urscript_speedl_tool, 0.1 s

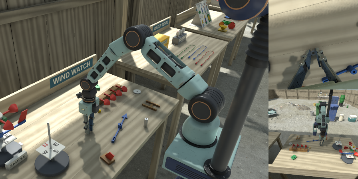R -158 890 1042, 0 100 0, 47 0 88, 19. Base. Camera 919, 5 52 85, 100 -9 0

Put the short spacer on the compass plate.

speedl(in_tool([0.000, 0.000, -0.070, 0.00, 0.00, 0.00]), a=5)
rq_move(239)
set_base([0.000, 0.000, 0.00])
